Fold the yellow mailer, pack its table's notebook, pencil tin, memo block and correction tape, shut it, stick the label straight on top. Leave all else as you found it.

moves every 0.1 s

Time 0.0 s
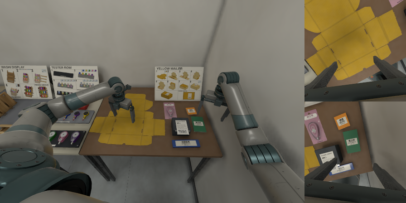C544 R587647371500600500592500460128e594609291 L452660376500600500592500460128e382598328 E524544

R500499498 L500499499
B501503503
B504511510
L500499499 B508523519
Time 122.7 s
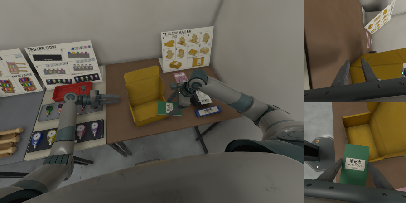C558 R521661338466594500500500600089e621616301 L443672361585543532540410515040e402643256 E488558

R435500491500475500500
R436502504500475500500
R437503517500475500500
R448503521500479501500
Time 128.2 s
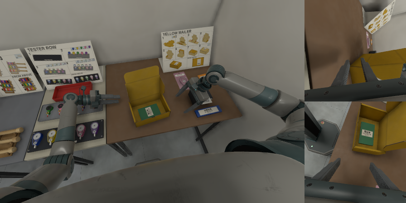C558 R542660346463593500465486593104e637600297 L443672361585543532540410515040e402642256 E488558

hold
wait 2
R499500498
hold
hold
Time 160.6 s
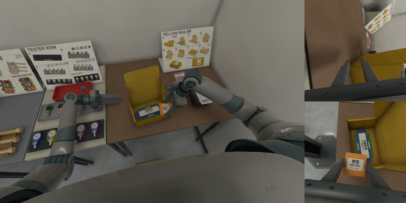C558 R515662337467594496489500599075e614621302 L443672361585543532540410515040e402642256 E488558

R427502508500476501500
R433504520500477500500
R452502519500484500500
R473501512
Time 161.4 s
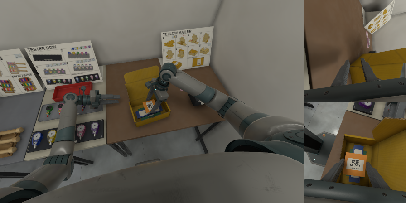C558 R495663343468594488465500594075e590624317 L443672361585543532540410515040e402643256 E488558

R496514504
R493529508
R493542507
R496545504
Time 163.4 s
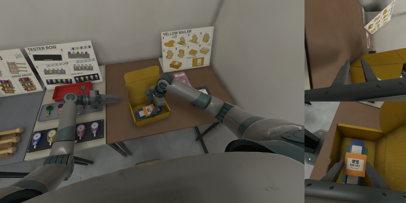C558 R493682345468594488465500594077e589628312 L443672361585543532540409515040e402643256 E488558

hold
hold
R500496499
R500477499
R501457497
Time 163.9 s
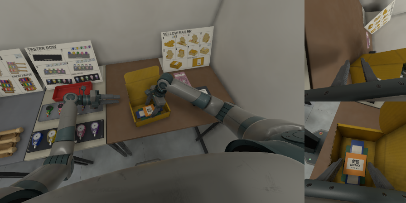C558 R493680345468594488465500594090e589628312 L443672361585543532540409515040e402643256 E488558

R508446490500504500500
R518449480500509500500e518493499
R530461468500515500500e530499483
R541473463500519500500
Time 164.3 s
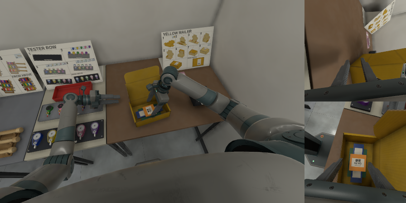C558 R497665340467594491472499596090e594625313 L443672361585542532540409515040e403643256 E488558

R551484472500522500500
R559492486499524500500
R564497503499525500500
R566500515499525500500
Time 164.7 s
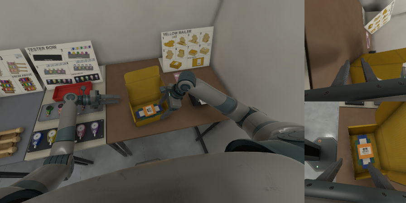C558 R511661335466594498493499600090e611624302 L443672361585542532540409514040e402643256 E488558

R567501522499525500500e552478468
R566501526500524500500e547477470
R561501533500525499500
R552501541500525499500
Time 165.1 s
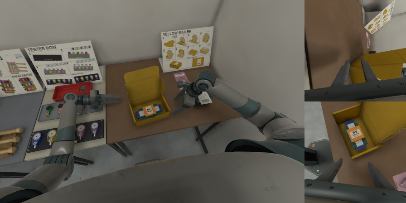C558 R532662342466594507520500598090e626617293 L443672361585543532540410515040e402643256 E488558

R541500552500525499500
R531500561501525500500
R524499567501525500500
R520499568501525500500
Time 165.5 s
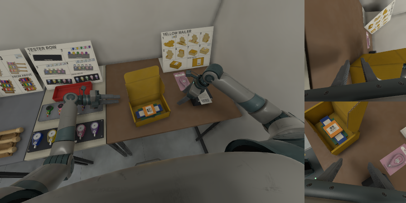C558 R545662361470594516548501588090e628615294 L442672361585543532540410515040e402642256 E488558

R519498569501525499500
R519498569501525499500
R519498570501525499500
R519498570501525499500
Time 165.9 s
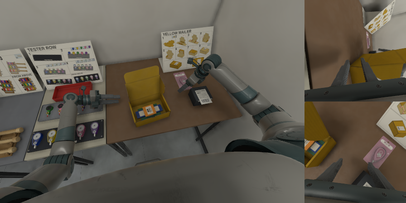C558 R551662382475594523570501572090e621616302 L443672361585543532540410515040e402643256 E488558

R518499570501525500500
R518500569500525500500
R516508565501525500500
R515518558501525499500
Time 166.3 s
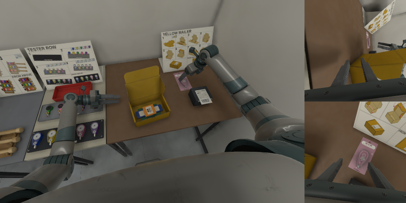C558 R557662404482594529586501550090e611615312 L443672361585543532540410515040e402643256 E488558

R511535547501525499500
R508545535501524499500
R504539521501517499500
R502524510501510499500
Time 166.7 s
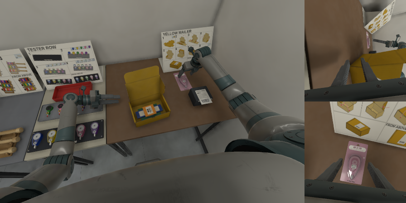C558 R560674417490594532596501527090e600618317 L443672361585543532540410515040e402643256 E488558

hold
hold
hold
hold
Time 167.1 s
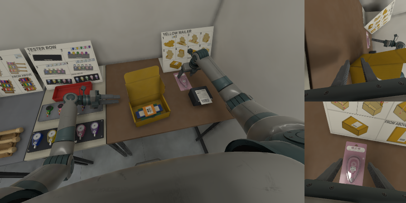C558 R561677419492594533597500524090e599619317 L443672361585543532540410515040e402643256 E488558

hold
hold
R499499499
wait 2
R498513499500500500495
R497527499
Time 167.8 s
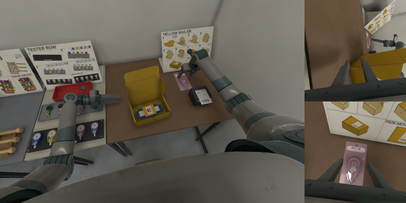C558 R560679419492594533597500524085e598619317 L443672361585543532540410515040e402643256 E488558

R497533498
R498527499
R499516499
hold
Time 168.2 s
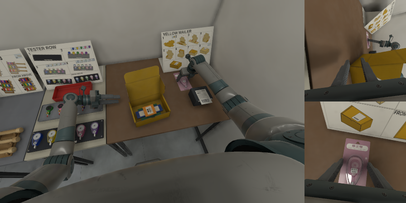C558 R560687418492594533597500524085e596621316 L443672361585543532540410515040e402643256 E488558

R500502499
hold
hold
hold
R500499499500500500496
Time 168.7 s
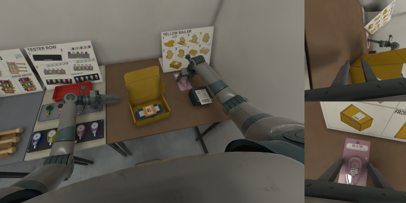C558 R560688419492594533597500524085e595622316 L443672361585543532540410515040e402643256 E488558

hold
R500499499500500500496
R500498499500500500496
hold
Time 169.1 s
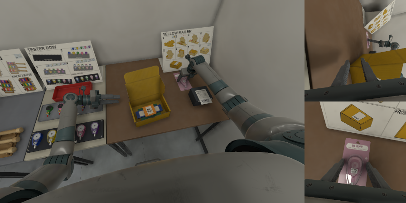C558 R560688419492594533597500524077e595622316 L443672361585543532540410515040e402643256 E488558

R500498499500500500496
hold
R500499499501500500496
hold
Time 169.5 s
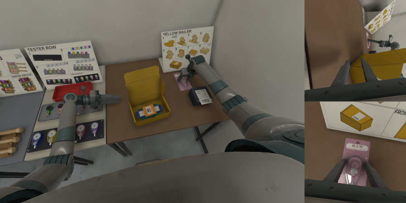C558 R560688419492594533597500524069e595621316 L443672361585543532540410515040e402643256 E488558

R500499498500500500496
hold
R500498499500500500496
R499499499
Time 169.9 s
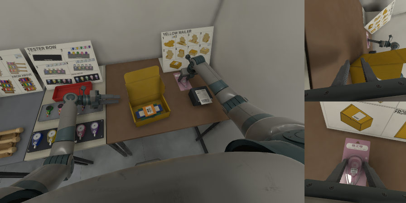C558 R560688419492594533597500524061e596622316 L443672361585543532540410515040e402643256 E488558

R499499499500500500496
hold
R500499499500500500496
hold
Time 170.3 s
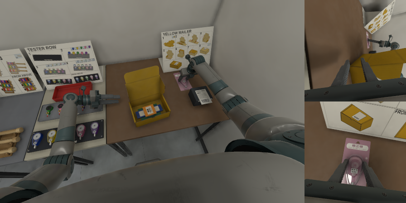C558 R560688419492594533597500524053e595622316 L443672361585543532540410515040e402643256 E488558

R500498499500500499496
hold
R500498499500500500496
R500499499500500500505
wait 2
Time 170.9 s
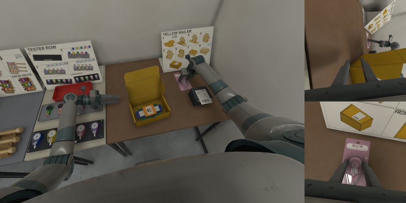C558 R560688419492594533597500524051e595621316 L443672361585543532540410515040e402643256 E488558

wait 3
R499494499
R499476499
R499454498
R499438493501499500500
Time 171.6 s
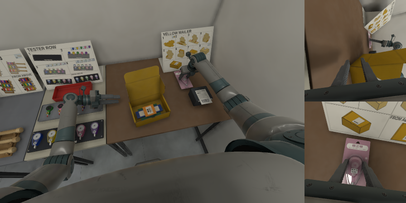C558 R560680418492594533597500524051e597620317 L443672361585543532540410515040e402643256 E488558

R498436485500496500500
R495447470500489500500
R493462457499483500500
R489476445499478500500
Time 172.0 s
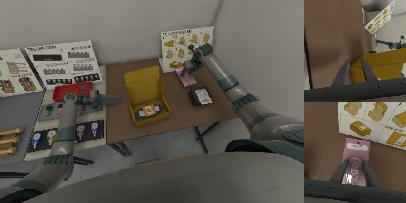C558 R558664410489594533594499534051e605617315 L443672361585543532540409515040e402643256 E488558

R486485439499475501500
R484491435499474501500
R482495434499473501500
R481498434499474500500
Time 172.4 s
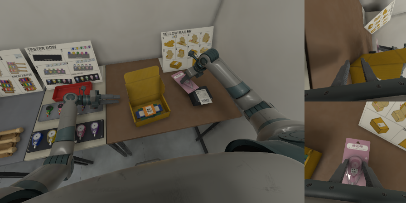C558 R554661394481594529583499555051e615617306 L443672361585543532540409515040e402643256 E488558

R480499434499474500500
R479500434499474500500
R479500434499473500500
R479500434499473501500
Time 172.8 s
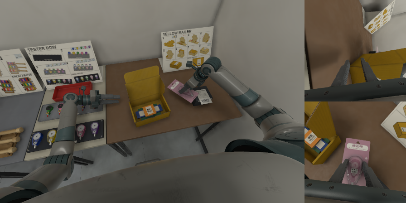C558 R548661371474594522562499578051e623616298 L443672361585543532540410515040e402643256 E488558

R479500434499473501500e516497480
R478499435499474501500
R475499438500474500500
R469499444500474500500
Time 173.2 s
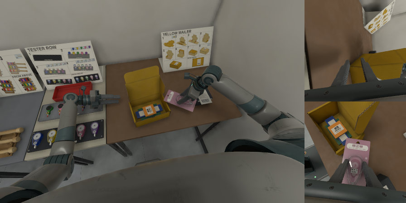C558 R542661354469594515541499591051e628615293 L443672361585543532540410515040e402643256 E488558

R461500452499474500500
R452499462499474500500
R444499470499474500500
R440499475500474500500
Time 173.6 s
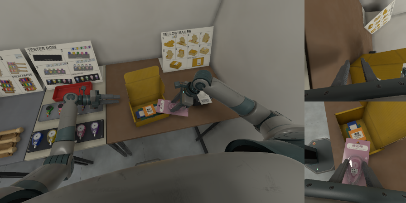C558 R529662341467594505515500599051e622618296 L443672361585543532540410515040e402643257 E488558

R438499479500474501500e448521531
R438500489500474501500
R439501500500474500500
R441503513500474500500
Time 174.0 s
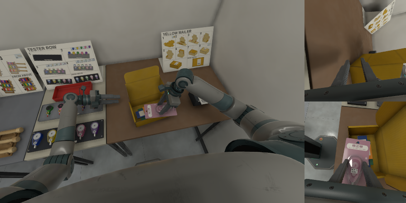C558 R508662337467594494483500599051e606624306 L443672361585543532540410515040e402643256 E488558

R444504521500476500500
R460503518500482500500
R477501511
hold
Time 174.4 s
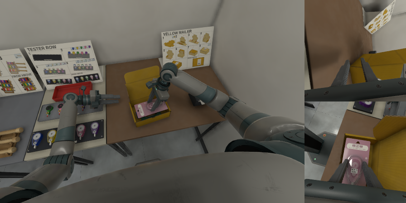C558 R496663342469594488465501594051e592624316 L443672361585543532540410515040e403642256 E488558

R498498500501499501500
hold
hold
hold
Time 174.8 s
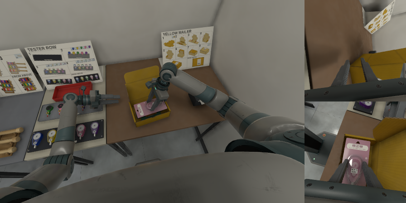C558 R495663343468594488464500593051e591624317 L443672361585543532540410515040e402643256 E488558

hold
R501500499
hold
hold
hold
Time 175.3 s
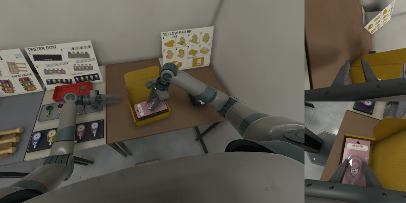C558 R495663343468594488465500594051e591624317 L443672361585543532540410515040e402643256 E488558

R496511504
R493523508
R493533508500501500500
R495536505
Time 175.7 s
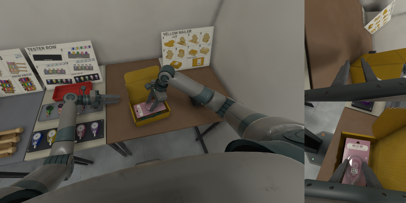C558 R494669345468594488465500594051e589625316 L443672361585543532540410515040e402643256 E488558

R498532501
R500526500
R501516499
R500508499
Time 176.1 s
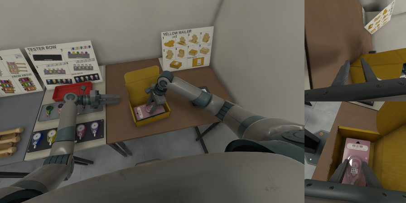C558 R493678345468594488465500594051e589627313 L443672361585543532540410515040e402643256 E488558

hold
R500500500
hold
hold
R501499499500500500526 L501499499500500500460
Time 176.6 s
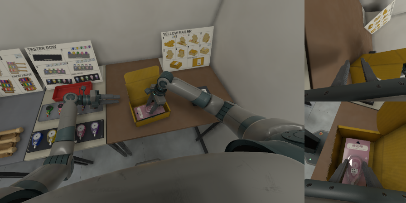C558 R493679345468594488465500594051e589628313 L443672361585543532540409515040e402643256 E488558

hold
hold
R500499499
R500487499
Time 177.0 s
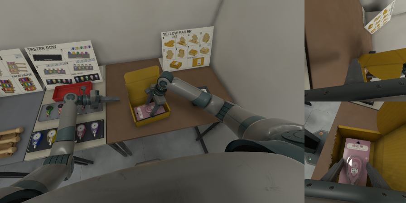C558 R493679345468594488465500594077e589628313 L443672361585543532540410515000e402643256 E488558

R500465499
R501443499500500501500e498486517
R502430499499500503500
R502425499498499504500
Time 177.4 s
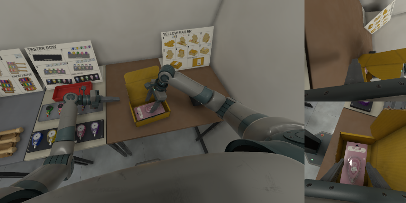C558 R493665345467594488466499594077e589624317 L443672361585543532540409515000e403643256 E488558

R502424500498499506500
R500425503501499507500
R497430507506500507500 L500499499
R493435512512500508500
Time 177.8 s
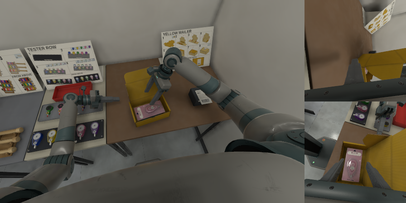C558 R493642346461591489465496594077e590617323 L443672361585543532540409515000e402643256 E488558

R489439517518500508500e496484516
R486442521522499509500 L511503501
R484444523524499509500 L532510504
R483444525524500509500 L553516508
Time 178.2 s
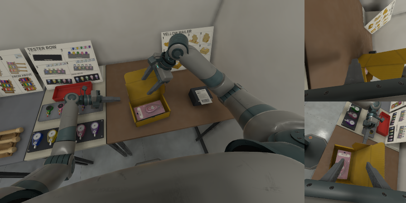C558 R489624353453588508466474590077e589612328 L446673362585542532540409515000e404643257 E488558

R483445525524500509500 L566518511
R483448527524500510500 L571515513500499500500
R481454529524499510500 L573512513
R480462530524498511500 L561507511
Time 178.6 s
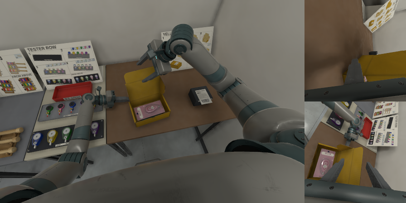C558 R484608361444578529470449580077e587608332 L466679366585542532540409515000e416646259 E488558

R479471531524497512500 L540503507
R478479532524496513500e502517486 L519500503
R477485534523496513500
R476488535523495513500
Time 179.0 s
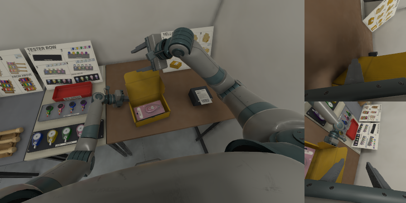C558 R477600371434561544475427564077e587611330 L476680368585542532540409515000e422646261 E488558

R476490536523495513500
R480492530520496511500
R488495519513498508500
R494497509
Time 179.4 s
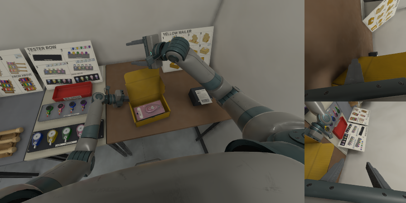C558 R471598381426544551481414547077e588616325 L476680368585542532540409515000e422646261 E488558

hold
hold
hold
hold
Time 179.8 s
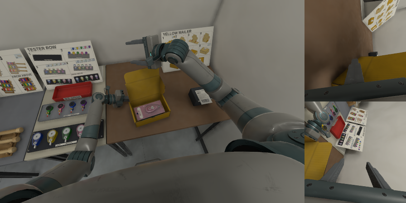C558 R470598382425540552484412544077e588617324 L476680368585542532540409515000e422646261 E488558

hold
hold
R499499498
L501498499
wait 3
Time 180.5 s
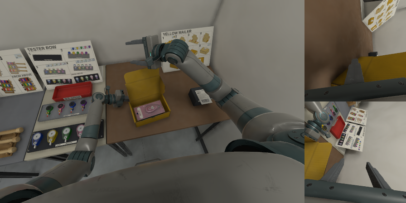C558 R470598382425540552484412544077e588617324 L477679368585542532540409515000e422646261 E488558

hold
R501508494500499500470
R503518489
R504526485
R505529484500499500500 L500499498
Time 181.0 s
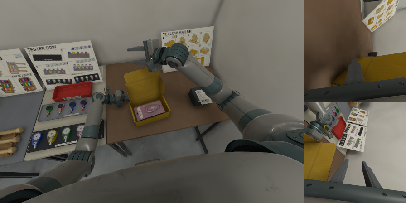C558 R470602380424540552483412544047e590619321 L477679368585542532540409515000e422646261 E488558

R504526486
R504521487
R506514483e508511483 L500499496
R508508477e509510484 L501499494
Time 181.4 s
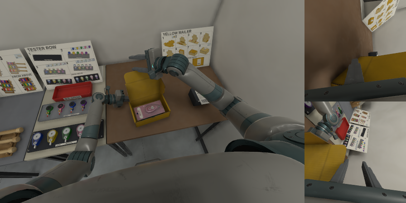C558 R471609377424540551483412544047e593623316 L477679368585542532540409515000e422646261 E488558

R509506475499500500500e509509485 L502499491500499500500
R509510475497500499500e509507487 L503499490
R507517478493499497500e507503492
R506525481489499495500
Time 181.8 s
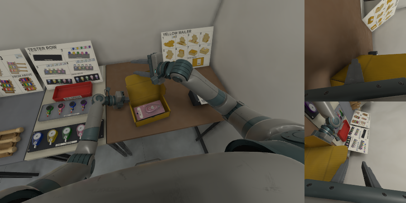C558 R474610370424540551484412545045e595626313 L477679366584542533540409515000e422648259 E488558

R507533481484500493500
R507539480480500491500
R506543482477500490500
R505532486477500491500 L500500499
